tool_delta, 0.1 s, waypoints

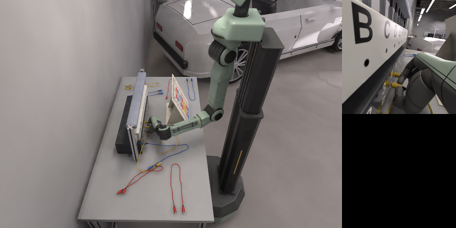R -172 1112 1056, -51 81 29, 8 -28 96, 0, tips 21 42 129, 24 67 132, 8 54 75, -13 52 67. Base. Camera 1977, -1 68 73, 100 1 0

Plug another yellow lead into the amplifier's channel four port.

R509498505500500500501t504518490i504480487m500500500r500500500 B500500500
